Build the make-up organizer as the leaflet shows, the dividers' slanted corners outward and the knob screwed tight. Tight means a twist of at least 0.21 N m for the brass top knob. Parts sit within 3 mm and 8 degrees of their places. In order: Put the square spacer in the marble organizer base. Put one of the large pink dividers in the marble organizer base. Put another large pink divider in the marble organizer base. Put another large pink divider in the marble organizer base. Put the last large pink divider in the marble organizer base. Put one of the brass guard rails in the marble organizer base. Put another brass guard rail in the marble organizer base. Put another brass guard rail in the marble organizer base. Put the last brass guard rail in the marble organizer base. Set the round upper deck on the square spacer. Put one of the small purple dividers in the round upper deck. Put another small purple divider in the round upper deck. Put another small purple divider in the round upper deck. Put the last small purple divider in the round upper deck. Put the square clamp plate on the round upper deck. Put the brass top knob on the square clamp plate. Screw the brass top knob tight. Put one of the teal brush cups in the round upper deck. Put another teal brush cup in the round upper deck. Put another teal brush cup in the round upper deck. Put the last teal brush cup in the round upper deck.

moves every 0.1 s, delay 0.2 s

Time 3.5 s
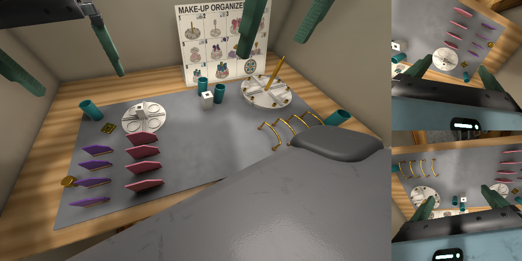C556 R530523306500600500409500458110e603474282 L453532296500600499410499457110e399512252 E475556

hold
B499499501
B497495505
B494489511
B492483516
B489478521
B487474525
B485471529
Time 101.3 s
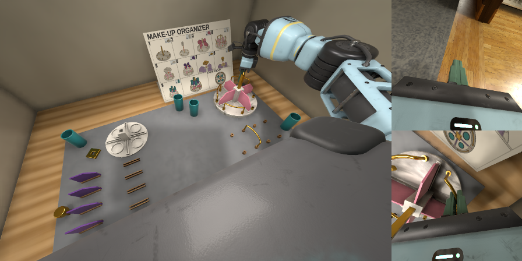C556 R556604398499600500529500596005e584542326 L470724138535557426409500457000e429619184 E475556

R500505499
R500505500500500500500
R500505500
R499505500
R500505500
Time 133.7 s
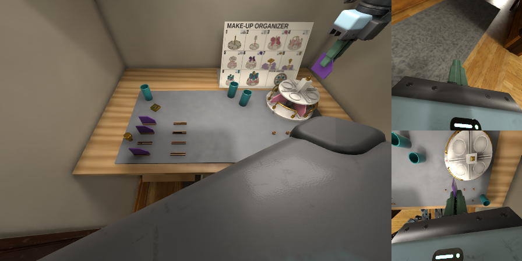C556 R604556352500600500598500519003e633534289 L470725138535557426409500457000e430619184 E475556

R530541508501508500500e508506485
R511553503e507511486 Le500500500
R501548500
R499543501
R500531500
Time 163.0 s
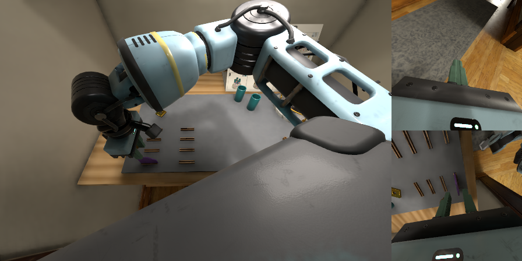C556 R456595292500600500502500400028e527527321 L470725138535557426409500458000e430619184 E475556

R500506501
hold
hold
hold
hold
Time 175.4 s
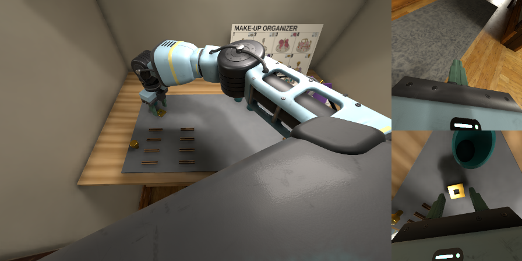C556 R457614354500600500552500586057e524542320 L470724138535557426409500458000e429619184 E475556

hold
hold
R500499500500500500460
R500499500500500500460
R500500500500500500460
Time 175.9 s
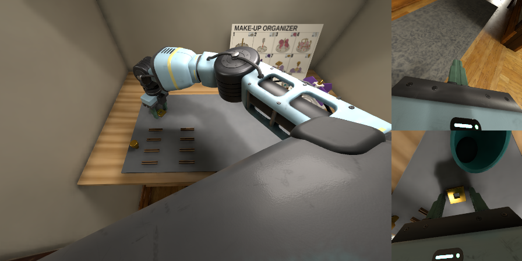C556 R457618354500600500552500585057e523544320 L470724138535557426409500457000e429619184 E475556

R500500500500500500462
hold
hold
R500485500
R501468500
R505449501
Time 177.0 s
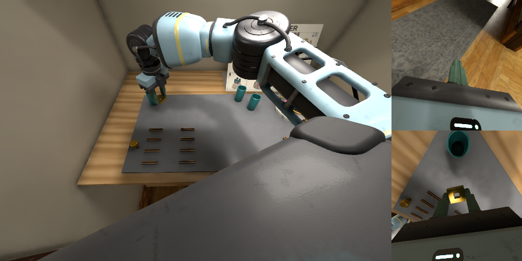C556 R464594355500600501555499583037e534529324 L470725138535557426409500458000e430619184 E475556

R569490503499511500500
R568490502500511500500
R569490503500511499500
R568491503499511499500
R568491503499511499500e558499482
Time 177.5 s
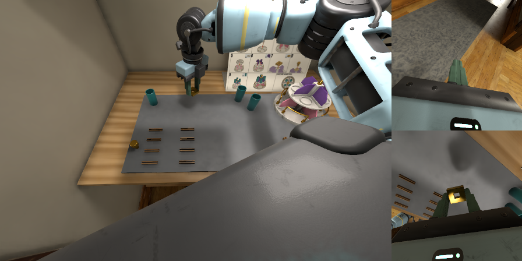C556 R500587356499600501571500571037e571521327 L470724138535557426409500458000e430619184 E475556

R569490503500512500500e556500478
R569490502500511500500e553503475
R568491502499511499500
R568490503499511499500
R568490503500511500500
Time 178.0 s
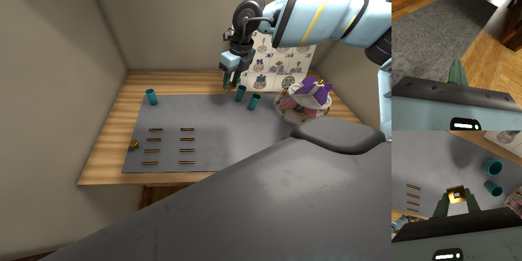C556 R536581358499600501584500555037e602521317 L470724138535557426409500458000e429619184 E475556

R569489503500511500500
R568490503500511499500
R568490504500511499500
R568490503500511500500
R567490503500511500500
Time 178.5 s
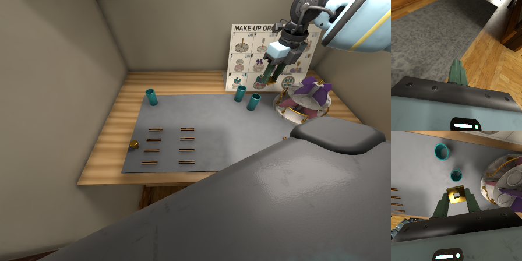C556 R573576359500600500593500536037e623529301 L470724138535557426409500457000e429619184 E475556

R567490503500511499500
R565491503500510499500
R559493503500510499500
R547499503500508499500
R532506502500505499500
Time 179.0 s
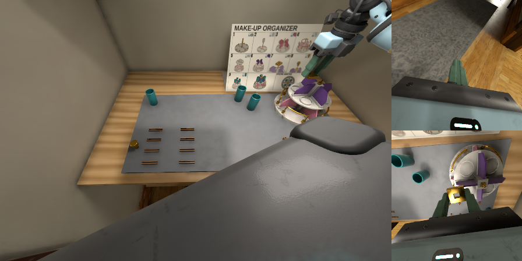C556 R609570361499600500599501517037e633535290 L470724138535557426409500458000e429619184 E475556

R517509502
R505507501
R500504500
hold
hold
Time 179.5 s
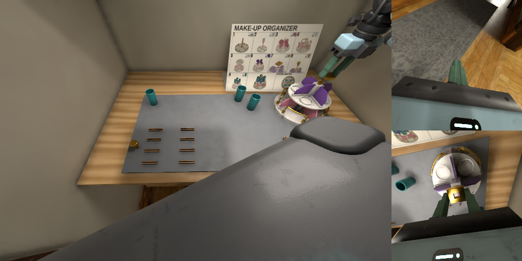C556 R624573362500600500600500508037e634536287 L470724138535557426409500457000e429619184 E475556

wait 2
R500501501
R500503501
R500505501
R500505500500501500500
R500505500
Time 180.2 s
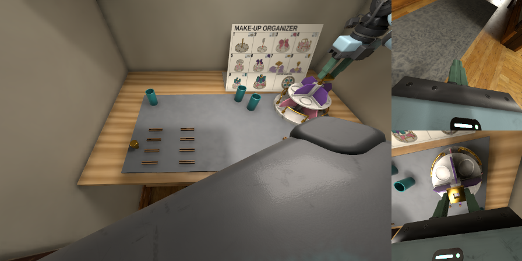C556 R624574362500600500600500509037e634536287 L470724138535557426409500457000e429619184 E475556

R500505500
R500505500
R500504500
R500504500
R500504500
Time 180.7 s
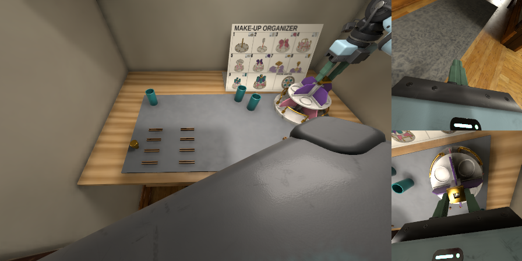C556 R624577362500600500600500508037e634537287 L470724138535557426409500458000e429619184 E475556

R500505500
R500505500
R500505500
R500504500
R500504500
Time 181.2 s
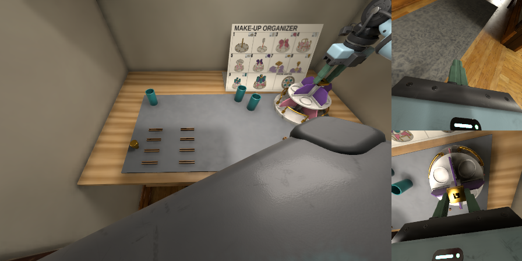C556 R624579362500600500600500508037e635537286 L470724138535557426409500457000e429619184 E475556

R500503500
hold
hold
R500501500499500500511
hold
hold
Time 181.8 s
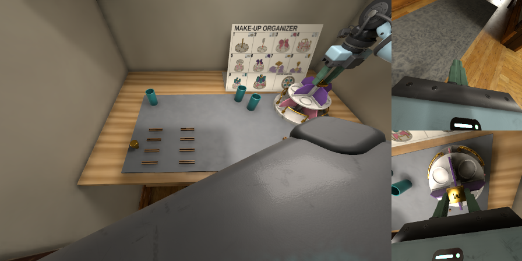C556 R624581362500600500600500508037e635537286 L470724138535557426409500458000e429619184 E475556

hold
R500496500
R499483500
R494470498501498500500
R479464493500493500500
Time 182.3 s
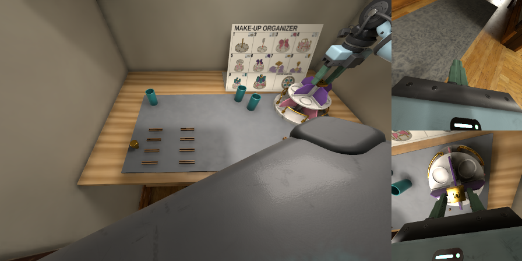C556 R624580362500600499600500508048e634537287 L470724138535557426409500458000e429619184 E475556

R462469489500488500500
R447486486500483500500
R440503483500481500500
R436510482499480500500
R436511482499480500500
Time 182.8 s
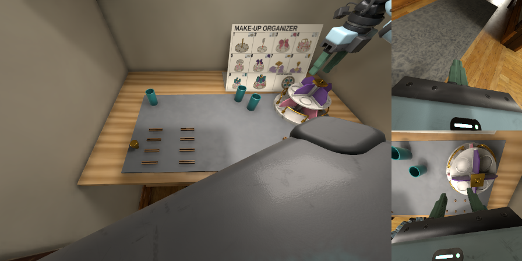C556 R606567357500600500596499528048e634535288 L470724138535557426409500458000e429619184 E475556

R436511482500480500500e490490515 Le500499500
R435511481500480501500
R434509481500479501500
R435511481499479501500
R436511482499480501500
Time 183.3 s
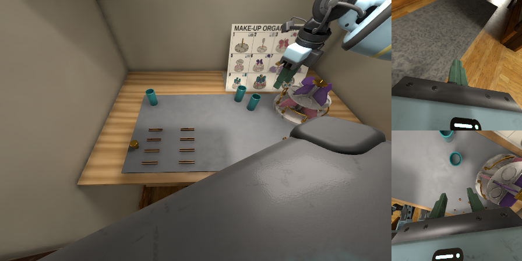C556 R571572347501600501579499561048e629531295 L470725138535557426409500458000e429619184 E475556

R436511482500480501500e465484531
R435511482500480501500e461483531
R435510482500480501500e455485531
R435511482500480500500
R436510482500480500500
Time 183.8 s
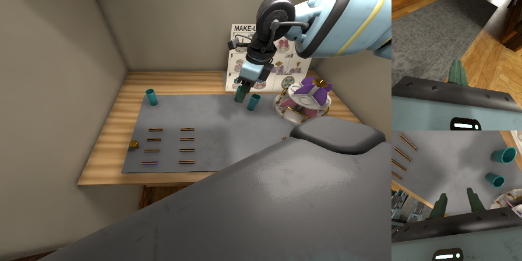C556 R537578337501600500551499586048e613524311 L470724138535557426410500457000e430619184 E475556

R436510482499480501500
R435510482499480501500e440495520
R435511482500480501500e437496515
R436510482500480501500e436501511
R436510482500480501500e436506506
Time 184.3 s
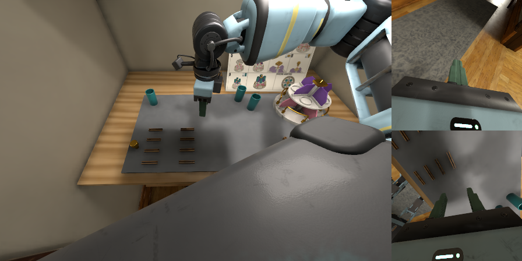C556 R502583327501600500516500599048e582520325 L470724138535557426409500457000e429619184 E475556

R436510483500480501500e435505500
R436511482500480501500
R436510482500480501500
R436510482501480501500
R438513484501480500500
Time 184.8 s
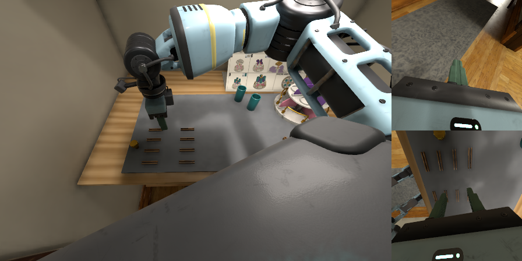C556 R468589317500600499478501598048e547522327 L470724138535557426409500457000e430619184 E475556

R445519486500482500500
R457525489500487501500
R475528495501493501500
R490526499501497501500
R498519502
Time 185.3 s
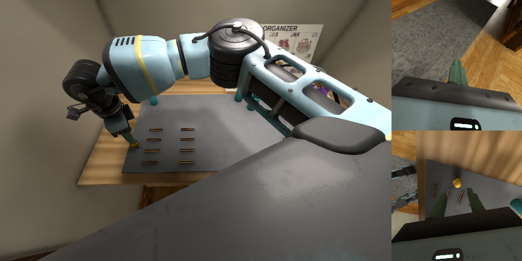C556 R440599309501600499450501586048e517531316 L470725138535557426409500457000e430619184 E475556

R500510501
R500504501
hold
hold
hold
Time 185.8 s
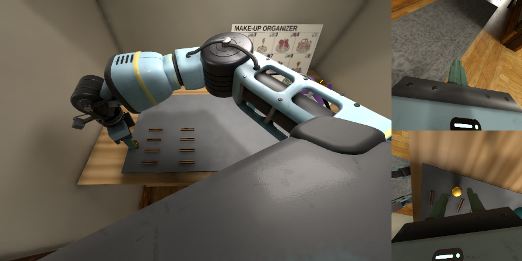C556 R439606309500600500448500586048e514536315 L470725138535557426409500458000e430619184 E475556

hold
R502510500
R503519501
R502522501
R501517500
R500509499
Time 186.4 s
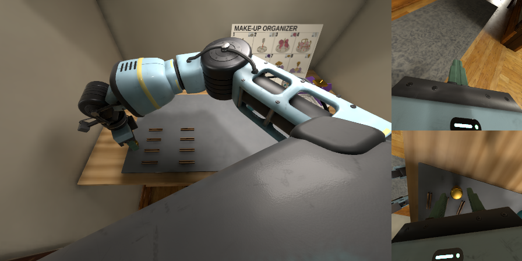C556 R440611309500600500448500586048e515538315 L470724138535557426409500457000e430619184 E475556

hold
hold
R500500500500500500460
R500500500500500500460
R500500500500500500460
R500500500500500500471
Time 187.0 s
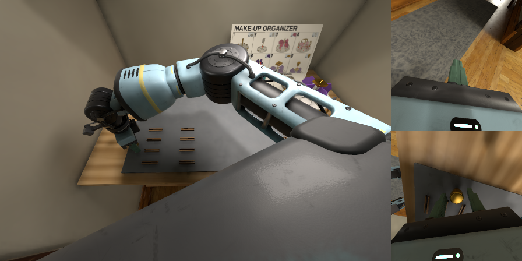C556 R440614309500600500448500586043e514541315 L470724138535557426409500457000e430619184 E475556

hold
hold
R500485500
R501469500e502479502
R503451501
R510443502499499500500
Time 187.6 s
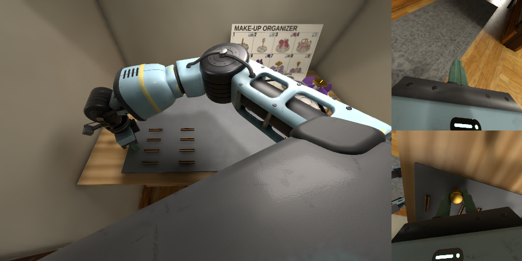C556 R440612309500600500448500586028e515539315 L470724138535557426409500457000e430619184 E475556

R529452508499497500500
R549468514500495500500
R560481518500495500500
R564488519500494499500
R565492518500494499500e563492513
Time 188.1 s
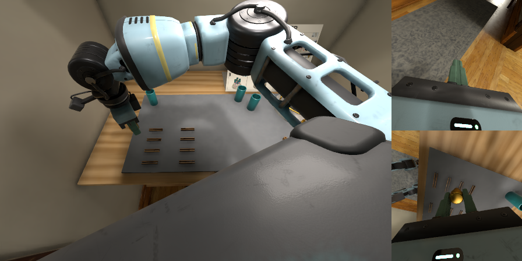C556 R451588312499600500445499583028e528525321 L470725138535557426409500458000e430619184 E475556

R565492518500494499500e565493508
R565492519499494499500e565495502
R565493519499494499500
R565492518500494499500
R565491518500494499500
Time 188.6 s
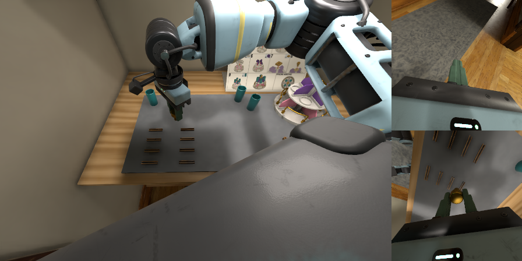C556 R486583322499600500436499577028e563521328 L470724138535557426409500457000e430619184 E475556

R565492519500494500500
R565492519500494500500e560505477
R565492518500494499500e554505474
R564492518500494499500e549509472
R565492519500494499500e545512470
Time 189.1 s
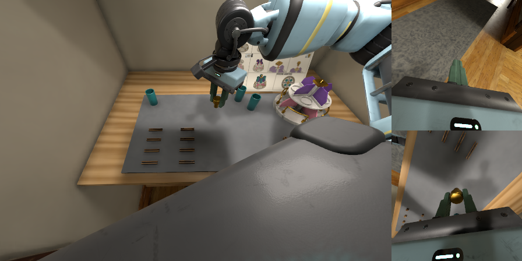C556 R521578332499600500428499569028e597523320 L470724138535557426409500458000e429619184 E475556

R565492519500495499500e542513468
R565492519500495499500e536511468
R564492518500494499500
R564491519500494499500
R565491519500494499500
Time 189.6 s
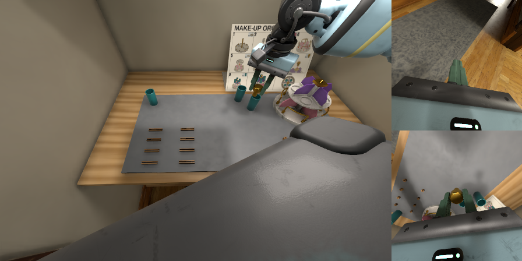C556 R555573342499600500421500561028e622529303 L470724138535557426409500458000e429619184 E475556

R565492519500494499500
R565492519500494500500
R564492519500495500500
R564492519500495499500
R561493518501494499500
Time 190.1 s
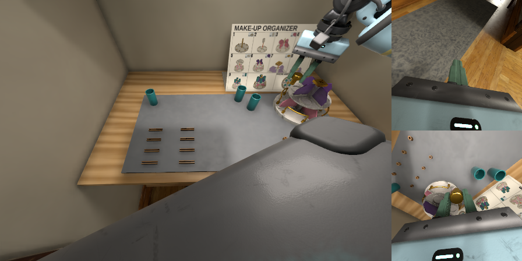C556 R590568352499600500414499552028e632534291 L470724138535557426409500458000e429619184 E475556

R556494516501495499500
R543501512500496499500
R529507510
R515509506
R505507503501499499500
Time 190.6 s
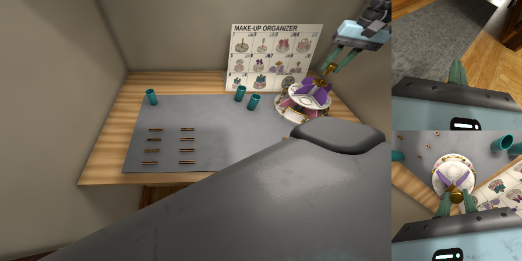C556 R620566360499600499410499544028e633535289 L470724138535557426409500457000e429619184 E475556

R500504500
hold
hold
hold
hold
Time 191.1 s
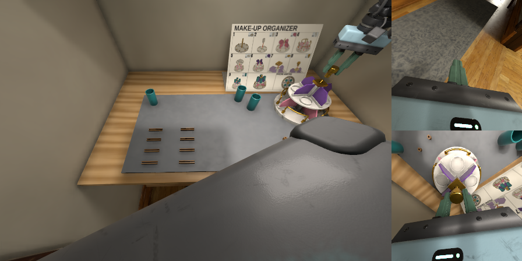C556 R624569362500600500409500542028e634535288 L470724138535557426409500458000e429619184 E475556

R500501501
R500504501
R499505501
R499505500
R500504500
R500504500
R500504501
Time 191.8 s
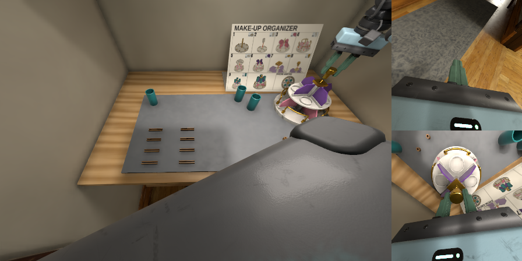C556 R624571362500600500409500542028e634535288 L470724138535557426409500457000e429619184 E475556

R500504500
R500504500
R500505500
R500500500
hold
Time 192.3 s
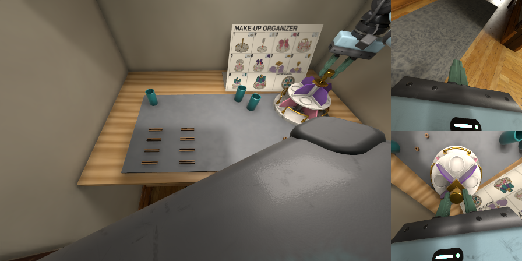C556 R624573362500600500409500542028e634536288 L470724138535557426409500458000e429619184 E475556

hold
hold
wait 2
R500496500
R500494499
R500495499
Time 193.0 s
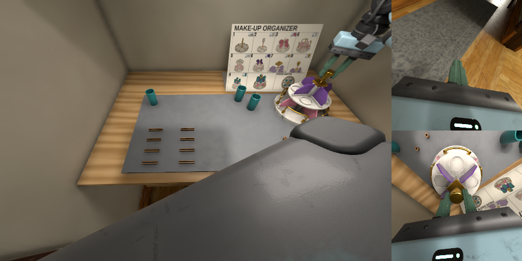C556 R624573362500600500409500542028e634536288 L470724138535557426409500458000e429619184 E475556

hold
hold
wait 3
R500501501
R500503501
R500504500
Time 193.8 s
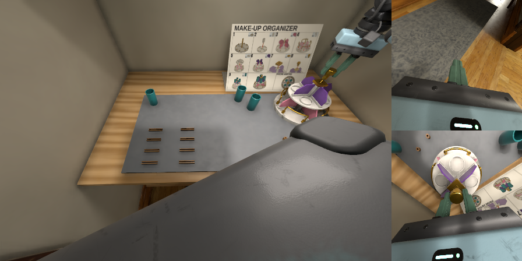C556 R624571362500600500409500542028e634536288 L470724138535557426409500458000e429619184 E475556

R501504499
R501504500
R500504500
R499504500
R500503500
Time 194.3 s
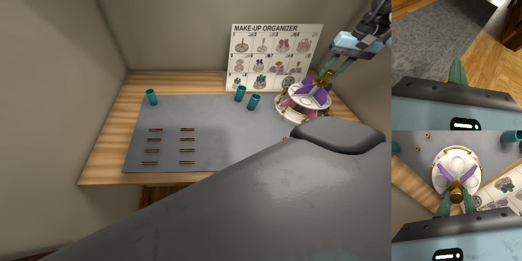C556 R624573362500600500409500542028e634536288 L470724138535557426409500457000e429619184 E475556

R500500500
hold
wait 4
R500500500499523500500
R500500500499546500500
R500500500500555501500
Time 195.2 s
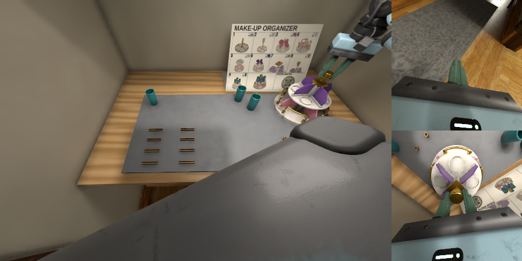C556 R624574362500600500409500542028e634536288 L470724138535557426409500458000e429619184 E475556

R500500500500555500500
R499500500499555500500
R499500500500555501500
R499500501500555501500
R499500501499555501500
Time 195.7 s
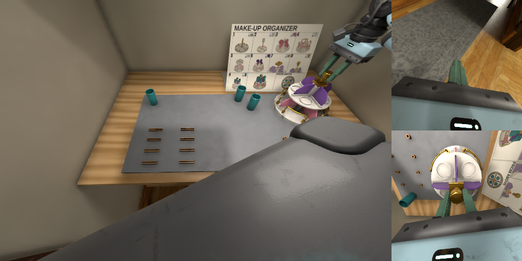C556 R624574362500600500482500598028e634536288 L470724138535557426409500458000e429619184 E475556

R499500501499554501500
R499500502500555501500
R499500502500556501500
R500500502500555501500
R500500503500555501500
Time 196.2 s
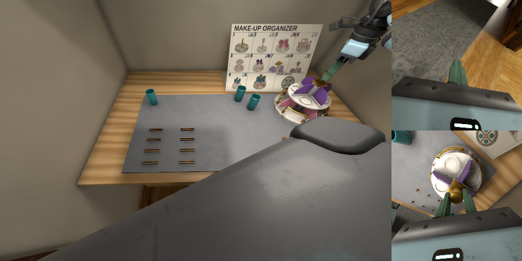C556 R624574362500600500575500566028e634536287 L470724138535557426409500457000e429619184 E475556

R500500503500555501500
R500500503500555501500
R501500503501555501500
R501500503501555501500
R501500503501556501500
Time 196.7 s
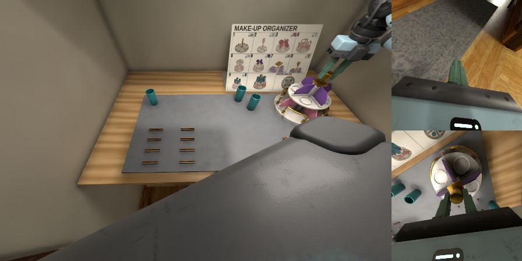C556 R624574362500600499595499470028e634536288 L470724138535557426409500458000e429619184 E475556

R501500503501556501500
R502500502501555500500
R502500502501555500500
R502500502501556500500
R502500501500555500500
